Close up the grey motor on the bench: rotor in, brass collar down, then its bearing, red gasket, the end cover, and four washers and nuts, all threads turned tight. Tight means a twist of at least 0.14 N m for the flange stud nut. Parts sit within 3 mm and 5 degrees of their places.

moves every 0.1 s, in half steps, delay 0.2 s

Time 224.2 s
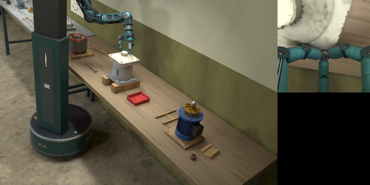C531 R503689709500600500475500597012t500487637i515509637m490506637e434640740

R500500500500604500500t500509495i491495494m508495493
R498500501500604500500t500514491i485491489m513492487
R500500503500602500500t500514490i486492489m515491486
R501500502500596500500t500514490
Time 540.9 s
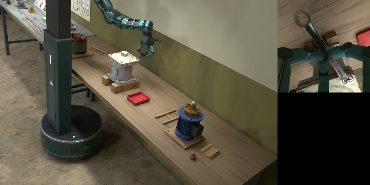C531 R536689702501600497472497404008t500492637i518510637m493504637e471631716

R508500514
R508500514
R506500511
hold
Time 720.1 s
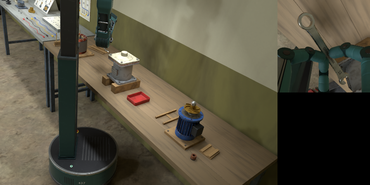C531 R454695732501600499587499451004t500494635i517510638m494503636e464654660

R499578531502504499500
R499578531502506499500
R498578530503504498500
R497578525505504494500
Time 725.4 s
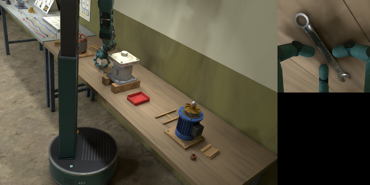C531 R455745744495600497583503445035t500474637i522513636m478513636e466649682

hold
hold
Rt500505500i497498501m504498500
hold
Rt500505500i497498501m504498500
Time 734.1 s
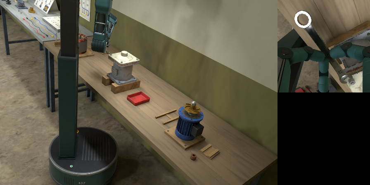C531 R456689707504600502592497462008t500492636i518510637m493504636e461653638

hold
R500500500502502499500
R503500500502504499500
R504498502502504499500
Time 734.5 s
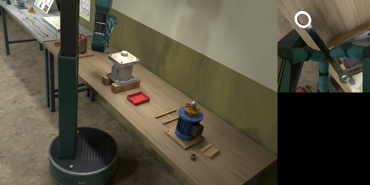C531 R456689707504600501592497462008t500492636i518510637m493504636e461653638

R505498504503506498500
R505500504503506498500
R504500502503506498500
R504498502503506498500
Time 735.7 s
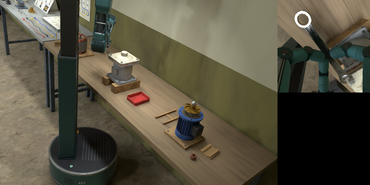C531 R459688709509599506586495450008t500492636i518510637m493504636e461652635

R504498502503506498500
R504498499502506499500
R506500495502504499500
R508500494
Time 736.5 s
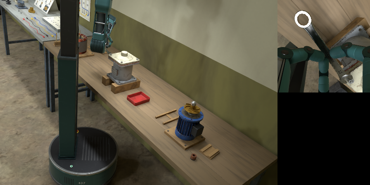C531 R461688709512599509583495444008t500492636i518510637m493504636e460652632

R500498500
R503498500
hold
hold
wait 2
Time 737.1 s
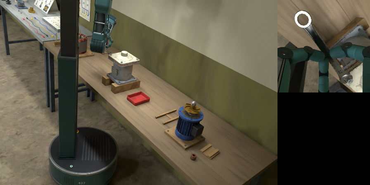C531 R462688709512599509583495444008t500492636i518510637m493504636e460652632

R503500498
R504500495
hold
R502500496t500503499i494497497m504498497
Rt500503498i493496496m504498496
R502498499t500504498i492495496m505497496
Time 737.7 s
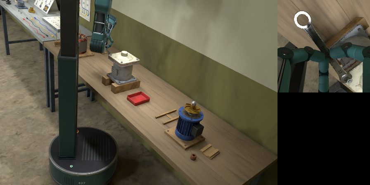C531 R462688708512599509583495444006t500493635i518510636m495503636e459652632

R500498500t500504497i491495495m506497495
Rt500505497i491495495m507496494
R503500498i490494494
R506500495500502500500t500506496m508495493
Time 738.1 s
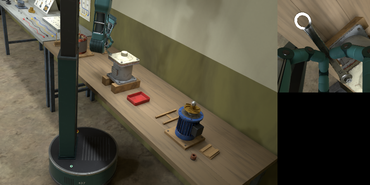C531 R462688708512599509583495444005t500494635i517510636m495503636e459652632

R509500498500508500500i489494493m509495492
R512500503500516500500t500507495i488493492
R519500508500526500500i487493492m510494491
R524500512500532500500t500508494i487492491
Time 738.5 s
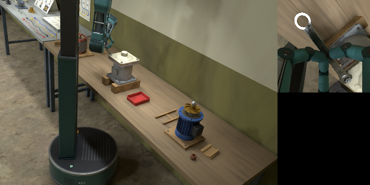C531 R463688708512599509582495443004t500494635i517510636m495503636e458651631

R526500510500534500500i486492491m511494490
R527500509500536500500i485492490m512493489
R528500506500538500500t500509493i485491489
R528500506500538500500t500510493i484491489m513492488
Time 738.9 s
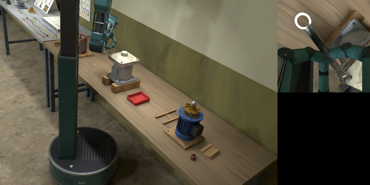C531 R468688710514599505567495426004t500494635i517510637m495503636e458652633

R528500504500536500500t500510492i483490488m514492487
R528498501502536499500t500511492i483490487m515492486
R529498498502536499500t500511491m515491485
R529500498500536500500t500512491i482489486m516491485
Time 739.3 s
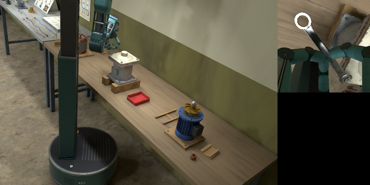C531 R474688711514599501547495412005t500494636i517510637m495503636e458652634

R528500496500534500500t500512490i481489485m516491484
R524500495499530498500m517490483
R516500495500522497500t500513489i480488484
R510500497502514499500i479488483m518490482
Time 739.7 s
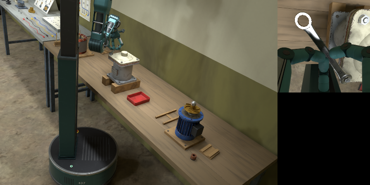C531 R480688711514599497518495402005t500494636i517510637m495503636e457652635

R506498498t500514489m518489481
hold
R500500500
Rt500515487i477487481m520489479
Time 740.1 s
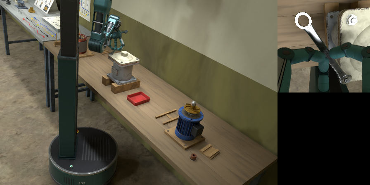C531 R483688710514599496506495400005t500494635i517510637m495503636e457652635

hold
Rt500514489i479488483m518489481
R498500501500498500500
R498500504t500516487i476486480m521488478
R499500508t500515487i477487480m520488478
R501498512i478487481m520489479
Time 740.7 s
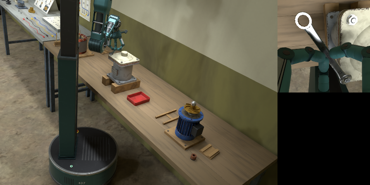C531 R483688710514599496507495400004t500494635i517510637m495503636e457652635

R504498515t500517486i475486478m522488476
R502500516t500515487m520489478
R502498516t500512489i479488483m517490482
R501498514t500510492i482490487m514492486
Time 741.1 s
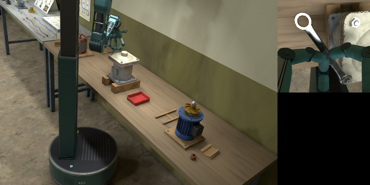C531 R483688712514599496507495400002t500495635i517510636m496502636e458653637

R501498512t500508494i485492490m512493489
Rt500506496i489493493m509495492
Rt500504497i492495495m506496495
Rt500502499i495497497m504498497
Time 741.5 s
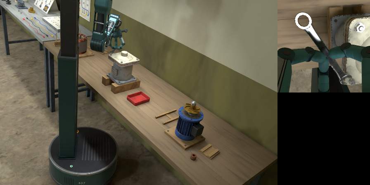C531 R483688715514599496507495400004t500494636i516510637m495503636e459653640

hold
hold
R498500501500496500500t500503498i494497496m506497496
R494500502500492500500t500504497i493496495m506496495
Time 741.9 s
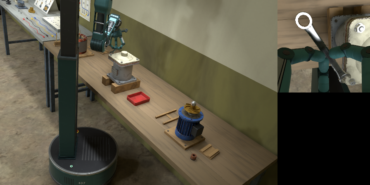C531 R483688715514599496507495400005t500493636i517510637m494504637e459653641

R487500503500486500500
R480498503500480500500t500505496i492495494m508496494
R475498504499476498500m508495493
R474500502500474500500t500506496i490494493m509495493
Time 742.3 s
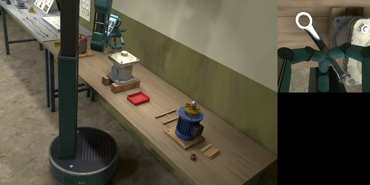C531 R482688716515599497513495401006t500493636i517510637m494504637e459653640

R474500502500472500500t500506495m510494492
R473498501500472500500t500507495i489494492
R473498498500472500500i488493491m511494491
R475500497500472500500t500508494m511493490
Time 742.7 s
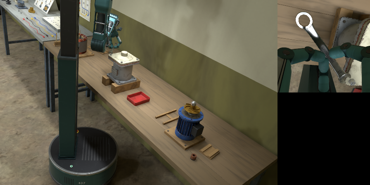C531 R476688716516599500535495406005t500493636i517510638m494504637e460653639

R475500497500472500500i487492490m512493490
R474500495500472500500t500509493m513493489
R474500492500474500500i486492489
R475500491500474500500i485491488m514492488
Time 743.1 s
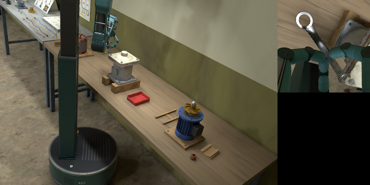C531 R470688716516599504554494416005t500494636i517510638m494503637e460653638

R474500490500472500500t500510492m514492487
R476500488500472500500i484491487m515491487
R476498488500472500500t500511492i483490487m515491486
R477500487500472500500t500511491i483490486m516491485
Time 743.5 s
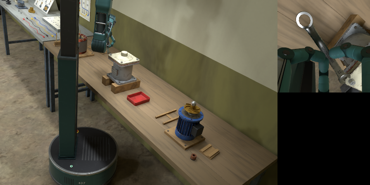C531 R465688714515599507570494429005t500494636i517510638m494503636e461653636

R479500486500472500500t500512491i482490485
R479500486500474500500i482489484m517490484
R481500485500476500500t500512490
R486500485500480500500t500513490i480489483m518490483
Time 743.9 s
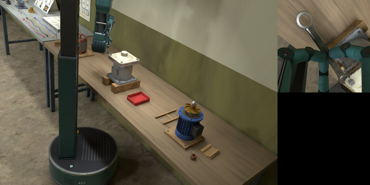C531 R460688711514598510583494445005t500494636i517510638m494503636e461652634

R493500488500486500500t500513489i480488482m519489482
R501498492500492500500t500514489i479488482
R505498494i479488481m520489481
R507500492t500515488i478487480m520488480
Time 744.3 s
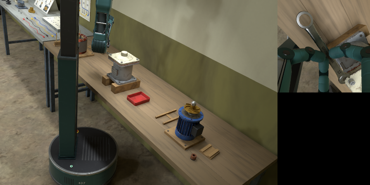C531 R457688709513598513590494457005t500494635i516509638m494503636e461652631

R508502491i478487479m521488479
Rt500515487i477487478
Rt500516487m522488478
Rt500516486i476486477m522487477
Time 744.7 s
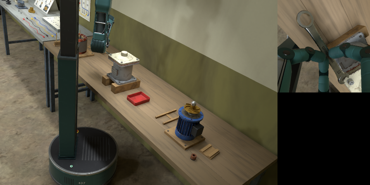C531 R457688708512598513590494458004t500494635i516509638m494503636e461651631

Rt500517486i476486476
R504502495t500517485i475486475m523487475
R500500497
R496496501t500518484i475485473m524486474
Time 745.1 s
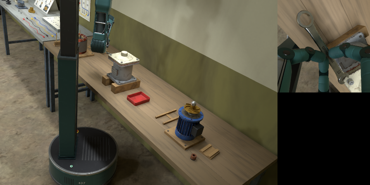C531 R457687708512598513590494458004t500494635i516509638m494503636e461651631

R491492505i474485473m524486473
R490484507t500518484i473485472m524486473
R492476509t500519483i473484470m525486472
R493476508
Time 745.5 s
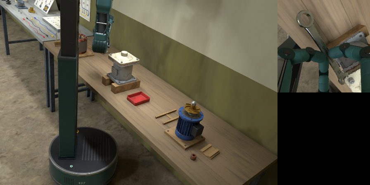C531 R456687709512598512590494457003t500495635i516509639m495503635e462652632

R494480505
hold
R500496500
hold
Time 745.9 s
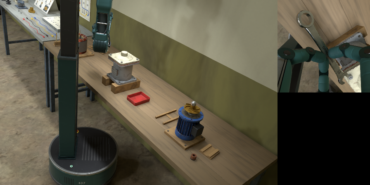C531 R455682710513598512590494457003t500495635i515509639m495503635e463653636

hold
hold
hold
R500500510
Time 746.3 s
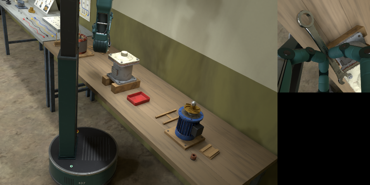C531 R455682710512598512590494457003t500495635i515509639m495503635e463653636

R500498520497502502500
R499500538493506508500
R498504557490508510500
R499514574488508514500
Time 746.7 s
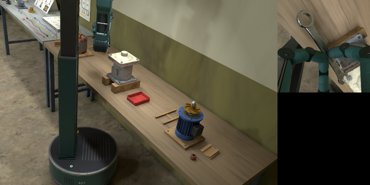C531 R455682713511599511590495456003t500495635i515509639m495503635e463653639

R500526578488508514500
R501546570492508509500
R498566557496508505500
R499578541500506503500
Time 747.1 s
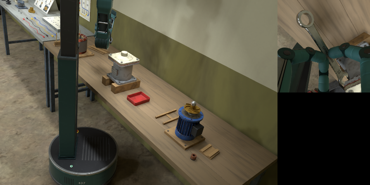C531 R454686729502600502587499451003t500495635i515509639m495503635e463654656

R499582531501504502500
R499586528502504499500
R498586530502504499500
R499586531502504499500
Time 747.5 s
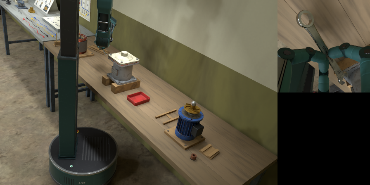C531 R454703737500600500585500447003t500495635i515509639m495503635e464654663

R499586528505504496500
R499588521507502490500
R497588512511502481500
R496582505515500476500
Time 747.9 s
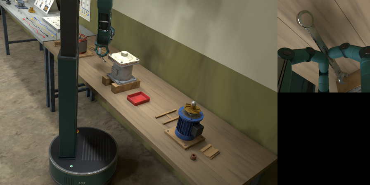C531 R454722744502600501583498444003t500495635i515509639m495503635e464653668

R496574498516500475500
R498558497513500480500
R500542497507500487500
R500526500504500492500
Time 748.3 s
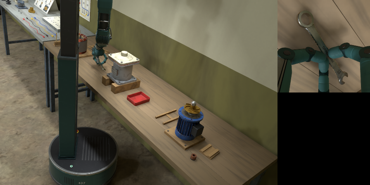C531 R453739745519598510582490443003t500495635i515509639m495503635e462653670

R500518500
hold
R500504497501498502500
hold
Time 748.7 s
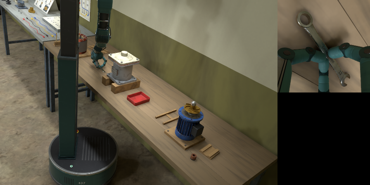C531 R454745746524596512581487443003t500495635i515509639m495503635e461652673

Rt500517485i475485473m524486475
Ri474485473m524486474
R500500500t500510490i480489479m516491483
Rt500493500i494497492m498501496
Rt500482502i505503497m485509501
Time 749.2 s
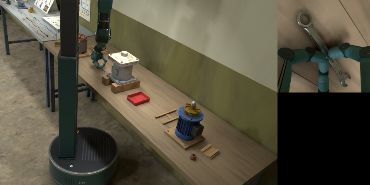C531 R453745745523596512582487443003t500495635i515509639m495503635e461652673

Rt500480504i507504498m484509502
Rt500484504i508505499m484509503
Rt500494500i505503500
Rt500497500i501501500m497502500
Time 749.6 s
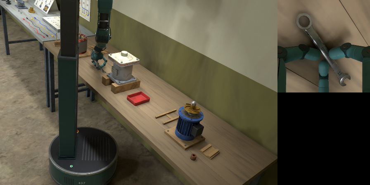C531 R454745745523596512582488444023t500480636i518510636m485509635e461652673

hold
Rt500501500i499500501m501499501
Rt500501500
hold
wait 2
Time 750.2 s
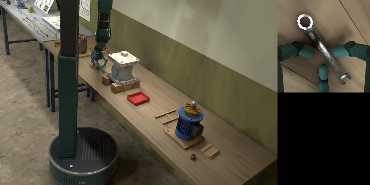C531 R453745745523596512582488444034t500475637i522513637m478513637e461652672

hold
R500494500
R501486502
R501480502498502504500
R501476502495500509500
R503474500492500516500
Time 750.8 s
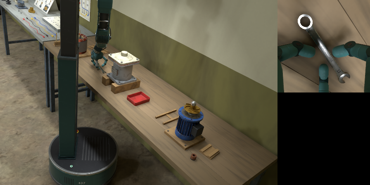C531 R453744745523596512582488444034t500475637i522513637m478513637e461652671

R504472502489500521500
R505472504489500521500
R504474505490500520500
R503482500491500515500
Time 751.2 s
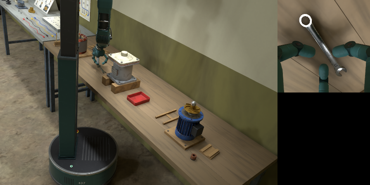C531 R454738745512599507582494444034t500475637i522513637m478513637e463652671

R503488500495500509500
hold
hold
hold
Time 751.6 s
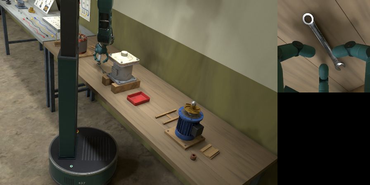C531 R454734746501600501583500444034t500475637i522513637m478513637e464652674

R499508498498500501500
R499518498498500504500
R500532497496502505500
R501544494495502506500
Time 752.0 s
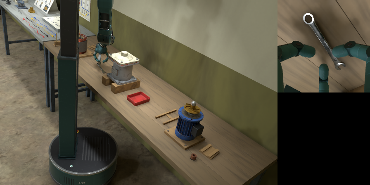C531 R454734746500600500583500444034t500475637i522513637m478513637e464652675

R501542494496502505500
R502534496498500504500
R502524499
R500516500
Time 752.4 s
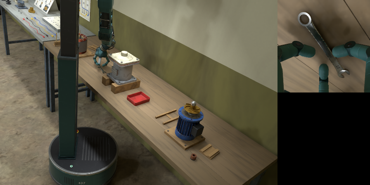C531 R454742745496600497582502443034t500475637i522513637m478513637e465650680

R499508498
R499504498
Rm500500499
hold
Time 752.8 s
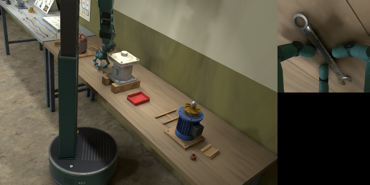C531 R454746745495600497582503443034t500475637i522512636m478513637e466649684

Rt500502500i499499502m503498500
Rt500505500i497498501m504498500
Rm504498500
Rt500504500i497498501m504497500
Rt500503500i497498501m504498500
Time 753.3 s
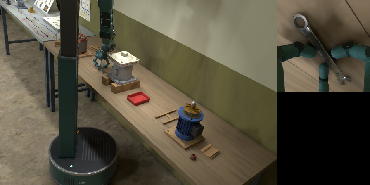C531 R454746745495600498582502443028t500478637i520511635m481511637e466649684

Rt500503500i497498501m504498500
Rt500504500i497498501m504497500
Rt500504500i497498501m504497500
Rt500504500i501501501m505497500
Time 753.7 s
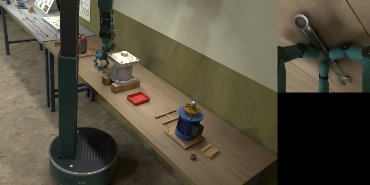C531 R454746745495600497582503443020t500482637i516509635m485509637e466649684

Rt500504500m505497500
Rt500505499m505497499
Rt500505500m505497500
Rt500505500m505497500
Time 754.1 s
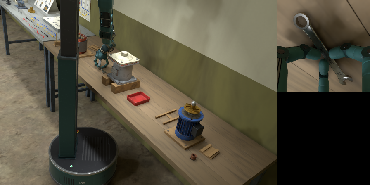C531 R454746745495600497582503443014t500486637i517510636m489507637e466649684

Rt500505500m505497500
Rt500505499m505497499
Rt500501499m502499499
Rt500503497i495497498m505497496
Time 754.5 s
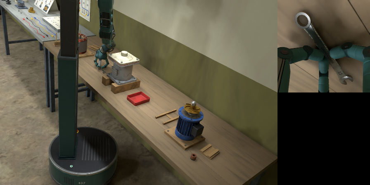C531 R454746745495600497582503443010t500491637i518511636m492505638e466649684

hold
Rm505497496
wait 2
R502498499
R502492499
R500484500
R500476500502500499500
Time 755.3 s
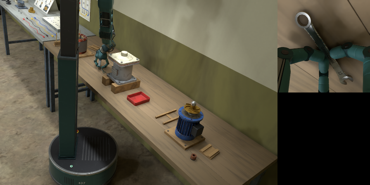C531 R454746745495600497582502443008t500492636i518511636m493504636e466649684

R499466498504500495500
R499460498502500493500
R499464498502500493500
R499474498
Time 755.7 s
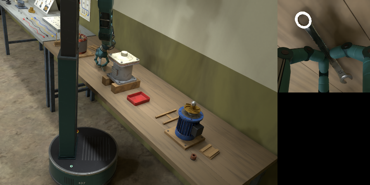C531 R454741745497600498582502443008t500492636i518510637m493504636e465651678

R500488500
hold
hold
hold
